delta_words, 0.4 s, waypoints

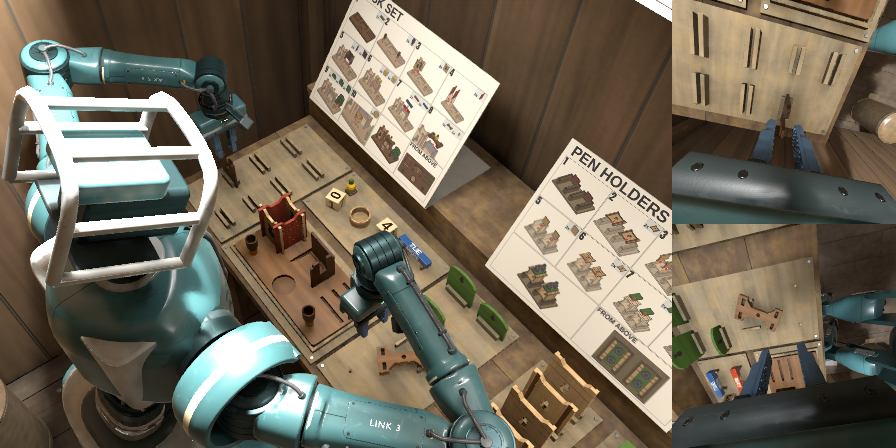R 58 1032 559, 0 100 0, -78 0 -63, 36. L -251 1083 1022, 0 100 1, -81 1 -59, 24. Base. Camera 1191, 0 80 60, 100 1 0

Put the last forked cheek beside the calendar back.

R right 0 L left 2 down 62 near 1 ccw 1 B500500500
